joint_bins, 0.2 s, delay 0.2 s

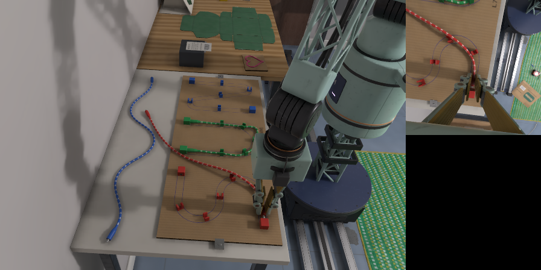R joints -53 50 104 0 26 142, 498 615 27, 0 0 -100, -100 0 0, 11. Torso joints 162. Camera 677 1101 757, 0 -72 -70, -100 -4 4

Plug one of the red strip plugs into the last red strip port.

127 129 125 128 130 129 0 128
